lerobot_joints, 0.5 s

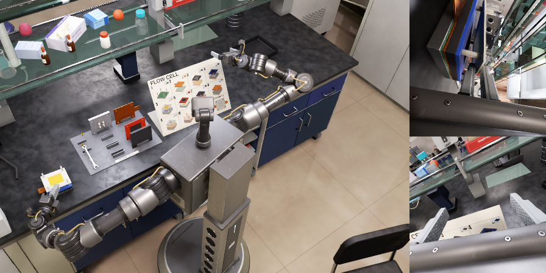R joints 61 113 -19 139 -61 -16 -28, 405 -540 367, 93 -22 -29, -28 -94 -18, 110. L joints 52 79 -89 80 33 55 -3, 532 481 66, 57 -82 -4, 4 -1 100, 11. Torso joints 648. Base. Camera -672 852 1710, 42 -50 -76, -74 -67 3
{"right_j1.pos": 60.8, "right_j2.pos": 113.2, "right_j3.pos": -19.3, "right_j4.pos": 139.4, "right_j5.pos": -61.3, "right_j6.pos": -15.9, "right_j7.pos": -28.2, "right_grip.pos": 100, "left_j1.pos": 51.8, "left_j2.pos": 79.0, "left_j3.pos": -88.9, "left_j4.pos": 79.9, "left_j5.pos": 32.6, "left_j6.pos": 54.7, "left_j7.pos": -2.6, "left_grip.pos": 10, "t1.pos": 648.4, "forward.pos": 0.0, "left.pos": 0.0, "turn_left.pos": 0.0}

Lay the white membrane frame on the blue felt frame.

{"right_j1.pos": 60.7, "right_j2.pos": 113.2, "right_j3.pos": -19.3, "right_j4.pos": 139.4, "right_j5.pos": -61.3, "right_j6.pos": -16.0, "right_j7.pos": -28.2, "right_grip.pos": 100, "left_j1.pos": 64.0, "left_j2.pos": 82.9, "left_j3.pos": -92.0, "left_j4.pos": 84.9, "left_j5.pos": 6.2, "left_j6.pos": 52.5, "left_j7.pos": -8.1, "left_grip.pos": 13, "t1.pos": 648.5, "forward.pos": 0.0, "left.pos": 0.0, "turn_left.pos": 0.0}
